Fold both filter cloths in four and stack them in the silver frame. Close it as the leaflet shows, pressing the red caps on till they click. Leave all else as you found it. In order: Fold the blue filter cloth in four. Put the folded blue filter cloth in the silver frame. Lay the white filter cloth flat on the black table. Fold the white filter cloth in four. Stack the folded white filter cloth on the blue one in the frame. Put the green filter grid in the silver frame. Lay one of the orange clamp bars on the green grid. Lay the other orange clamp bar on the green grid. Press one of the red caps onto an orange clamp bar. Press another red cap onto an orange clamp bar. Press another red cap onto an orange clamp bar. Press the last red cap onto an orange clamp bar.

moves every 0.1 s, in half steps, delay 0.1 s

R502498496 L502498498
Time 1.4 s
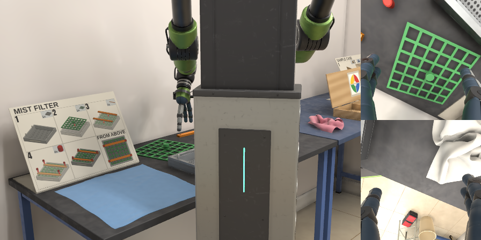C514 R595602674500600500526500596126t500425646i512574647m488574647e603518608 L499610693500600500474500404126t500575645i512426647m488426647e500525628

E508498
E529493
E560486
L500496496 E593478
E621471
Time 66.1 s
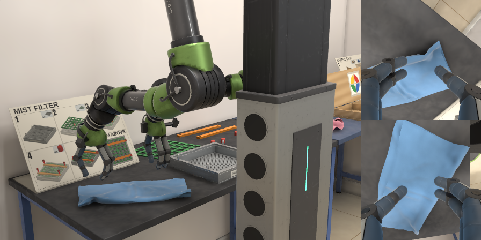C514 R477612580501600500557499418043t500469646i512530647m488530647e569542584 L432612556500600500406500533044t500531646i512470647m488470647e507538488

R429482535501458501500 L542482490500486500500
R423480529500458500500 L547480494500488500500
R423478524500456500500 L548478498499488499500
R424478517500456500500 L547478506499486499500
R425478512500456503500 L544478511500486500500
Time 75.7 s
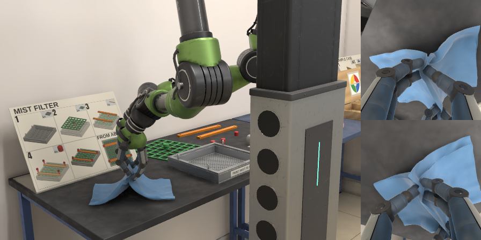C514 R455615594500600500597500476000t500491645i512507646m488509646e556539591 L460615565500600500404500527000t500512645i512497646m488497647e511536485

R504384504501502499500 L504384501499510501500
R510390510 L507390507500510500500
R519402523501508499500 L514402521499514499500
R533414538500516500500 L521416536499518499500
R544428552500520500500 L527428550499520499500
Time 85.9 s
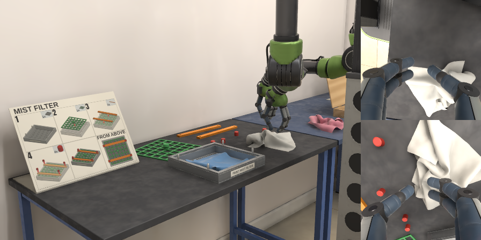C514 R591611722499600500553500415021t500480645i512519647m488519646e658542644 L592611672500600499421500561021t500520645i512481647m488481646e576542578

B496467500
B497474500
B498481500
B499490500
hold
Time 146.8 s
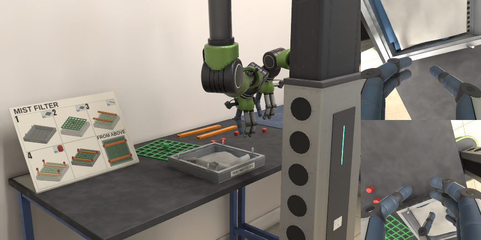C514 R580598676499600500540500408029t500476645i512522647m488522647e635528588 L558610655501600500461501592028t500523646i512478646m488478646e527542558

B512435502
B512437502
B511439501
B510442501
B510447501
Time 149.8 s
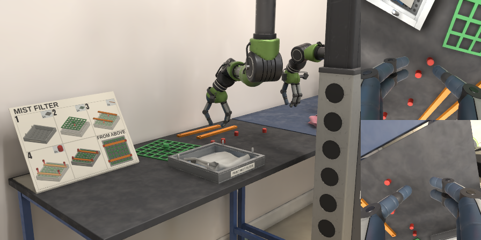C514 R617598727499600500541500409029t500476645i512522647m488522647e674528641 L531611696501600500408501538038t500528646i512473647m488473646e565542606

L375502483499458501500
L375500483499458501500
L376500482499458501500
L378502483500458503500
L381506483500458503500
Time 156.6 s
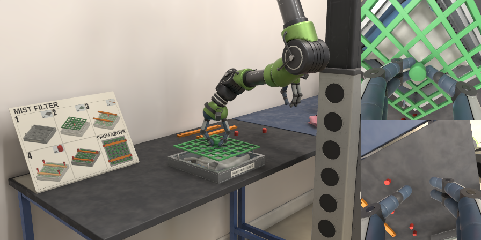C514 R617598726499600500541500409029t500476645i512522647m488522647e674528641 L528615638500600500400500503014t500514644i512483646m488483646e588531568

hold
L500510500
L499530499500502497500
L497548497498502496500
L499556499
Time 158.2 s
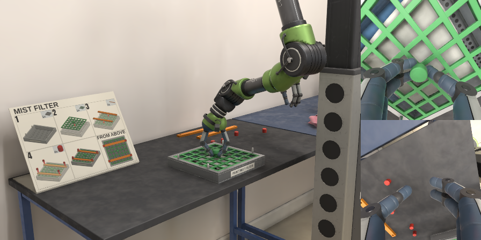C514 R617598726499600500541500409029t500476645i512522647m488522647e674528641 L528625638502600499400502504012t500514644i512485644m488485644e587533573

hold
hold
L500500500500500500500
hold
hold
hold
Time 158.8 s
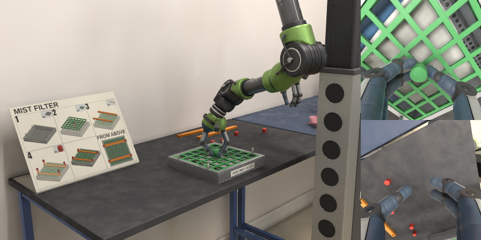C514 R617598726499600500541500409029t500476645i512522647m488522647e674528641 L528625638503600499400503504012t500514644i512485644m488485644e588533573

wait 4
Lt500482492i500512496m500512496
Lt500493497i500505499m500505499
Lt500501500i500499500m500499500
Lt500502500i500498500m500498500
Lt500503500i500497500m500497500
Lt500503500i500496500m500496500
Lt500510500i500489501m500490501
Li500487502m500487502
Li500486502m500486502
Lt500503501i500489502m500488502
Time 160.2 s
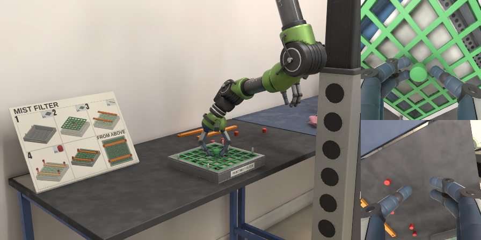C514 R617598726499600500541500409029t500476645i512522647m488522647e674528641 L527625638503600500400503504034t500526645i512475645m488475645e588533573

R496500502t500497500i500503500m500503500 L500498500i500496501m500495501
R464506512500496500500 L500474500i500502501m500502501
R423514526500490500500i500502500 L497448497500498503500i500504500m500504500
R392520538500486500500 L480432484502490504500i500505500m500505500
R381522541500484500500 L458430469500482506500
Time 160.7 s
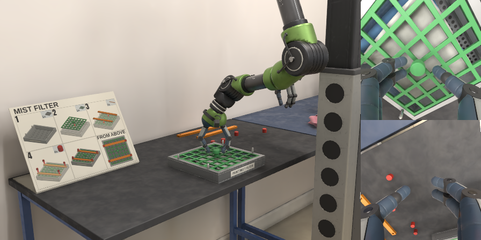C514 R609599729500600500544500410034t500474645i512525647m488525647e674531647 L527620638502600500400502504040t500528646i512471647m488470647e588532571

R378522541500486500500 L427444466502474504500
R379522540500486500500 L403460471500470503500
R379522540500486500500 L385474479499468501500
R382522540500484500500 L379480479497466500500
R382522540499484501500 L386482472499466501500
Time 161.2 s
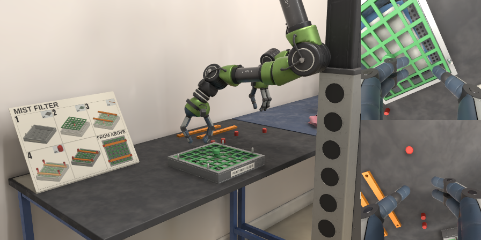C514 R583605739500600500554500416034t500474645i512525647m488525647e661540669 L508609632500600501402500483038t500528646i512473647m488473647e595534583

R381520538499484501500 L400482457500466500500
R381520538500486503500 L428482434500466500500
R384520538501486501500 L451482412499466501500
R391528537501486501500 L473482392499468501500
R396538534501486501500 L486482382499468501500
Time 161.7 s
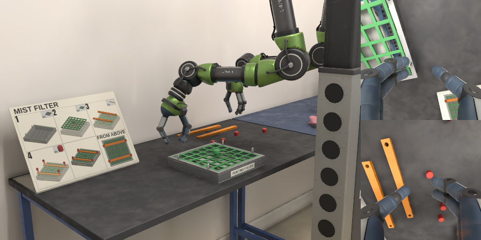C514 R556610748501600500563499423034t500474645i512525647m488525647e640542685 L490606619500600501410500457038t500528646i512473647m488473647e587539598

R412562529500488503500 L490482377499468501500
R430578524500492503500 L491484381499468501500
R459566514 L495488412497476500500
R482534505501498501500
hold
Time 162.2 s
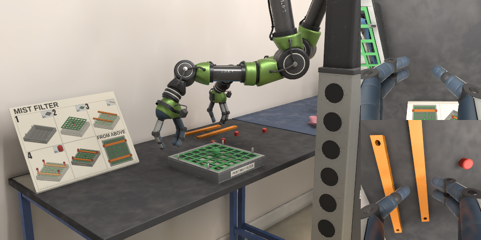C514 R539624754500600499569499427034t500473645i512525647m488525647e620537698 L487602595500600501421500438038t500528646i512473647m488473647e587540606

hold
L504498498
hold
hold
R501520501
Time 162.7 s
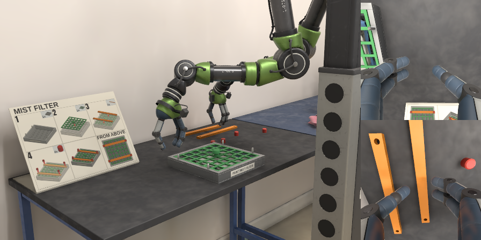C514 R539624753500600500569500427034t500473645i512525647m488525647e619537698 L487602594500600500422500438038t500528646i512473647m488473647e587540606

R501540501
R501554499
R501554499
R501536499
R503518500
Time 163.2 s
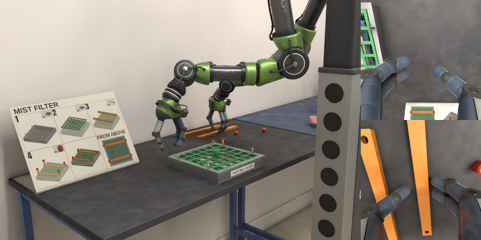C514 R539632754500600500569500427034t500473645i512525647m488525647e615535701 L487602594500600500422500438038t500528646i512473647m488473647e587540606

hold
Rt500503500i500496500m500496500
Rt500504500i500495500m500495500
Rt500504500
Rt500504500i500495500m500495500
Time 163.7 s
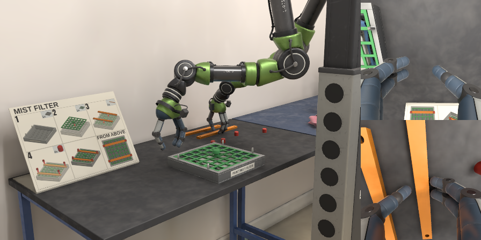C514 R539635754500600500569500427030t500476645i512523646m488523646e614534702 L487602594500600500422500438038t500528646i512473647m488473647e587540606

Rt500504500i500495500m500495500
Rt500504500
Rt500504500i500495500m500495500
Rt500504500i500495500m500495500
Rt500501500i500499500m500499500
Rt500509497i500494498m500494498
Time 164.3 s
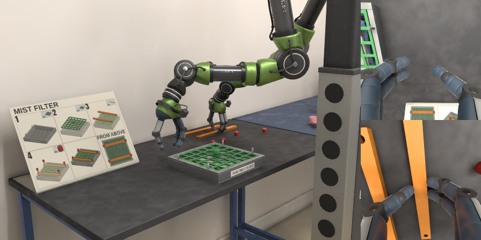C514 R539634754500600500569500427019t500481646i512517647m488517647e614534702 L487602594500600500422500438038t500528646i512473647m488473647e587540606

Rt500518492i500487495m500487495
Rt500523488i500482492m500482492
Rt500522489
Ri500481492m500481492
Rt500521491
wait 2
R503470497
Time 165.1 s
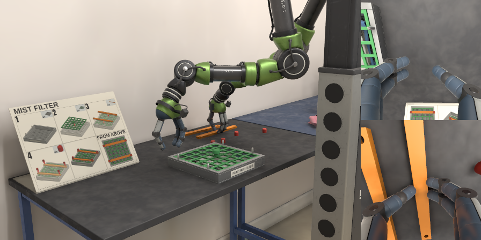C514 R539635754500600500569500427016t500484644i512516646m488517646e614534702 L487602594500600500422500438038t500528646i512473647m488473647e587540606

R501440493
R497408480
R495398465
R492406445
R487426427
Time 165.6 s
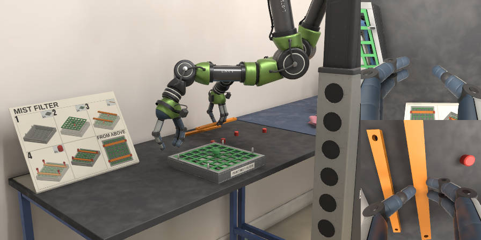C514 R538621751500600500569501427016t500484644i512516646m488517646e621538696 L487602594500600500422500438038t500528646i512473647m488473647e587540606

R482456406
R476480392
R474494382
R474498379
R476498378
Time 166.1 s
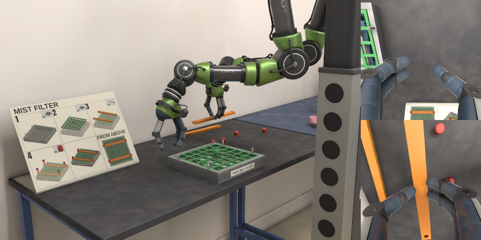C514 R533612730500600501569501427016t500484644i512516646m488517646e626540689 L487602594500600500422500438038t500528646i512473647m488473647e587540606

R477498379
R476498380
R474498379
R474500379
R476500378
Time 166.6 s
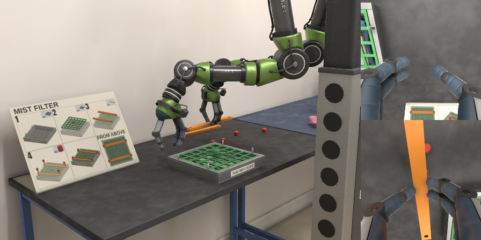C514 R528612706500600501569501427016t500484644i512516646m488517646e624540683 L487602594500600500422500438038t500528646i512473647m488473647e587540606

R474498379
R476498380
R474498379
R476500380497502500500
R476504386
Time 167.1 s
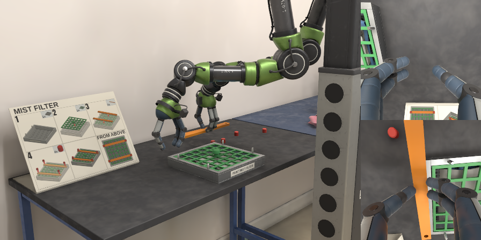C514 R521612676500600501569501427016t500484644i512516646m488517646e616537677 L487602594500600500422500438038t500528646i512473647m488473647e587540606

R480512396
R485524414500500500500
R488534434
R495528459
hold
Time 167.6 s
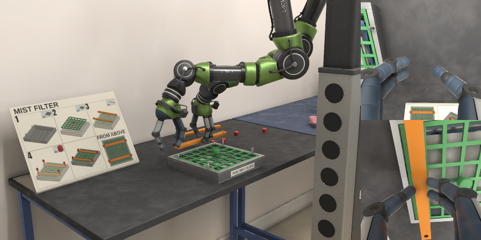C514 R516616654500600500568500427016t500484644i512516646m488517646e605532668 L487602594500600500422500438038t500528646i512473647m488473647e587540606

hold
hold
hold
hold
R503500500
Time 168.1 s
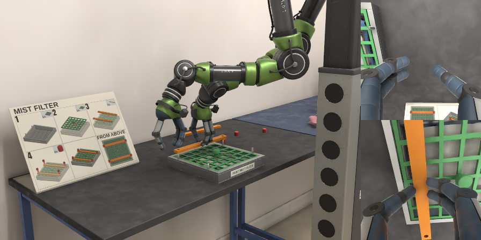C514 R516618652500600500568500427016t500484644i512516646m488517646e604531666 L487602594500600500422500438038t500528646i512473647m488473647e587540606

R501506499500502500500t500520492i500480492m500480492
R501508499
R501510499
R504512498
R504512498
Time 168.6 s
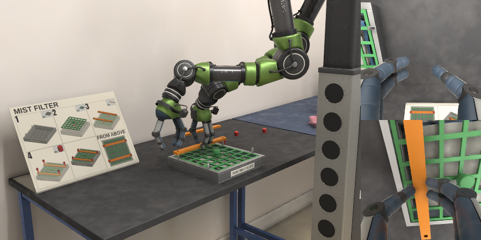C514 R515620652500600500568500426016t500483645i512516646m488516646e602530666 L487602594500600500422500438038t500528646i512473647m488473647e587540606

R504512501
R501512501
R501512501
R501512501
R503512500
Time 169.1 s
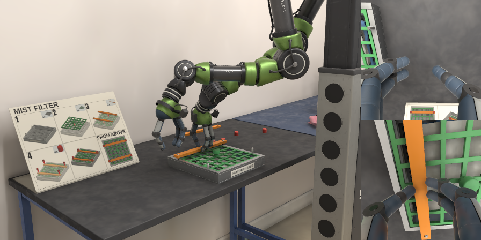C514 R516623652500600500568500426016t500483645i512516646m488516646e601529665 L487602594500600500422500438038t500528646i512473647m488473647e587540606

R503512500
R503512500
hold
hold
hold
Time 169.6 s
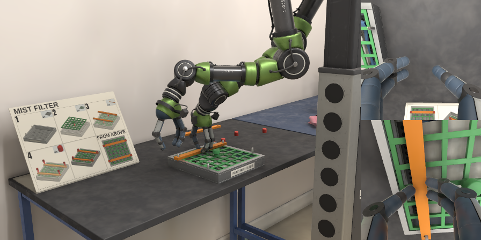C514 R516625652500600500568500426016t500483645i512516646m488516646e599528665 L487602594500600500422500438038t500528646i512473647m488473647e587540606

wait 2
R501502501t500516493i500486494m500486494
Rt500506498i500495498m500495498
Rt500499500i500501500m500501500
Rt500498500i500502500m500502500
Rt500496500i500503500m500503500
Rt500495500i500503500m500503500
Rt500492501i500507500m500507500
Rt500490501i500506500m500505500
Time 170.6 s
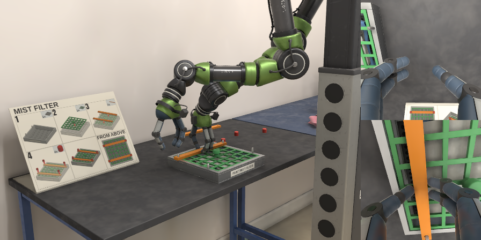C514 R515625652500600500568500426022t500480644i512519646m488520646e599528665 L487602594500600500422500438038t500528646i512473647m488473647e587540606

Rt500490502i500504500
hold
R504496501t500494501
R504476501t500495501
R504452501
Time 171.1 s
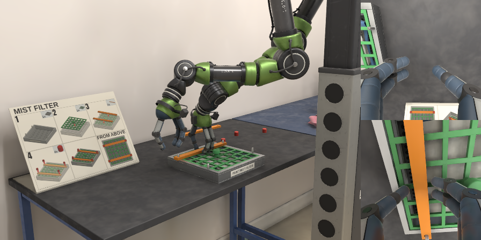C514 R515625652500600500568500426036t500471645i512525646m488524646e599528665 L487602594500600500422500438038t500528646i512473647m488473647e587540606

R503426500t500503500
R504418498t500505500
R504438498
hold
hold
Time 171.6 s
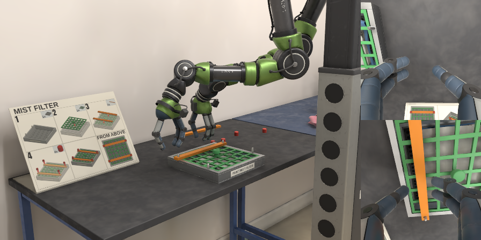C514 R516611652500600500568500426035t500473646i512525646m488525646e606532667 L487602594500600500422500438038t500528646i512473647m488473647e587540606

hold
B500500501
B500500510
B500500527
B500501545
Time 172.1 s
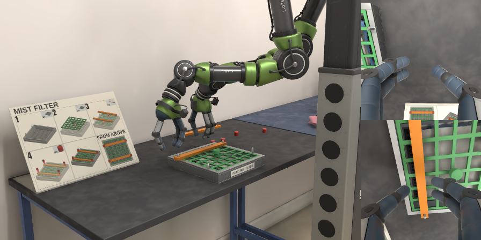C514 R515610652500600500568500427034t500473646i512525646m488525646e606532667 L487602594500600500422500438038t500528646i512473647m488473647e587540606

B500501556
R501498499 B499501559
B499501554
B500501543
B500500526
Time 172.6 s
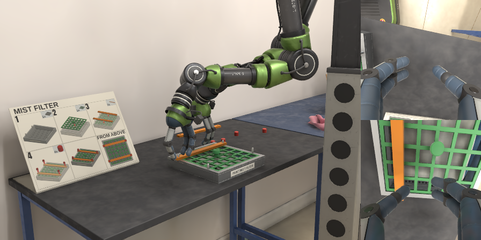C514 R513610630500600500581500441034t500473646i512525646m488525646e599532663 L496602568500600500436500423038t500528646i512473647m488473647e592540600

hold
hold
hold
hold
hold
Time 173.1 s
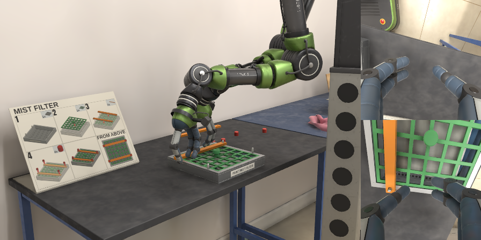C514 R513610626500600500584500445034t500473646i512525646m488525646e597532663 L500602563500600500439500421038t500528646i512473647m488473647e594540599

R504500545500502500500t500497500i500504500m500504500
R508500592500506500500t500494500i500506500m500506500
R511500626500508500500t500495500m500506500
R510500633500508500500
R509500631500508500500
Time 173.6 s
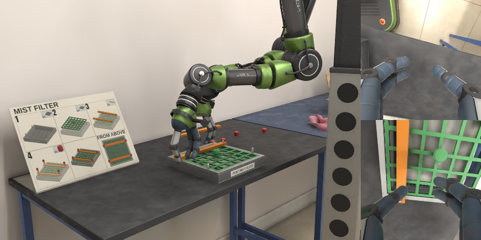C514 R514610638500600500582500443043t500469646i512529646m488529646e602536669 L499602562500600500439500421038t500528646i512473647m488473647e594540599

R508502630501510502500
R508500629501510502500
R508502629501508502500
R508500629500508500500
R509500631502508499500
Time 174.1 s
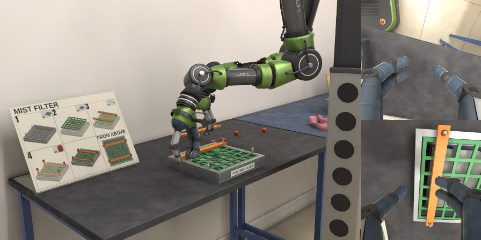C514 R515611667500600499578500438045t500468646i512531646m488531646e611540680 L499602562500600500439500421038t500528646i512473647m488473647e593540599

R511500630503510501500
R508500630503508501500
R510500628501508502500
R508500630501508502500
R508500630501510502500
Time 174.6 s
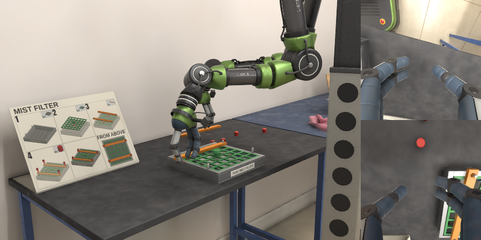C514 R517611696500600500574500433045t500468646i512531646m488531646e615541686 L499602562500600500439500421038t500528646i512473647m488473647e593540599

R508500630502510499500
R508500630502508499500
R508500630503508501500
R508500630501508502500
R510502628501510502500
